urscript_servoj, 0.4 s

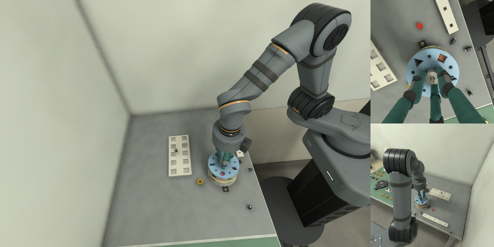R joints 38 -57 19 116 -15 53 -102, 485 4 101, 1 -1 -100, -95 -30 0, 28. Torso joints 747. Base. Camera 597 338 711, 3 -67 -74, -100 5 -9
servoj([0.6698, -1.0030, 0.3305, 2.0199, -0.2578, 0.9169, -1.7730])
rq_move(200)
set_torso([0.747])
set_base([0.000, 0.000, 0.0000])

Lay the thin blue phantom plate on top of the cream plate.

servoj([0.6739, -1.0086, 0.3500, 2.0348, -0.2456, 0.8753, -1.7588])
rq_move(219)
set_base([0.000, 0.000, -0.0001])
